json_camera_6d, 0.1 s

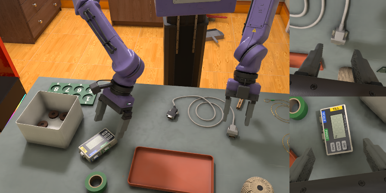R -114 93 850, -32 88 36, -69 -47 54, 94. L 289 72 851, -12 96 26, 95 18 -25, 56. Camera 718, -5 -72 -70
{"right": {"position": [-0.114, 0.093, 0.850], "rotation": [-0.647, 0.076, -0.758, -0.692, -0.474, 0.544], "gripper": 0.094}, "left": {"position": [0.289, 0.072, 0.851], "rotation": [0.288, -0.222, 0.932, 0.951, 0.184, -0.250], "gripper": 0.056}}

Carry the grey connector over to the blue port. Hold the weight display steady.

{"right": {"position": [-0.117, 0.113, 0.865], "rotation": [-0.649, 0.075, -0.757, -0.687, -0.485, 0.541], "gripper": 0.094}, "left": {"position": [0.287, 0.091, 0.864], "rotation": [0.280, -0.231, 0.932, 0.954, 0.172, -0.244], "gripper": 0.054}}
